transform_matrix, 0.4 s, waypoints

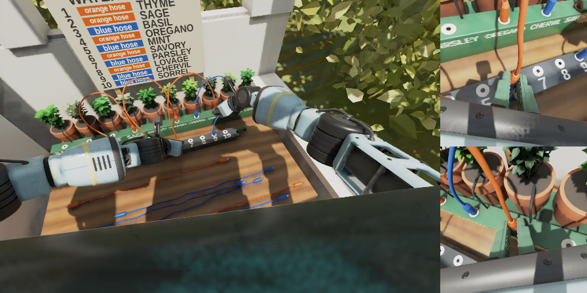R 703 -70 80, 53 49 -69, 68 -74 0, 12. L 570 104 49, 68 -24 -70, -34 -94 0, 12. Base. Camera 103 -9 620, 60 -7 -80, -12 -99 0
right matrix: 0.510 0.676 0.532 0.703 0.470 -0.737 0.486 -0.070 0.721 0.002 -0.693 0.080; gripper: 0.012
left matrix: 0.654 -0.339 0.677 0.570 -0.237 -0.941 -0.242 0.104 0.719 -0.002 -0.695 0.049; gripper: 0.012
base: 0.000 0.000 0.000

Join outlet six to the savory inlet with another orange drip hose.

right matrix: 0.517 0.677 0.523 0.703 0.476 -0.736 0.482 -0.069 0.712 0.000 -0.702 0.079; gripper: 0.000
left matrix: 0.664 -0.339 0.667 0.570 -0.239 -0.941 -0.240 0.104 0.709 0.000 -0.706 0.047; gripper: 0.000
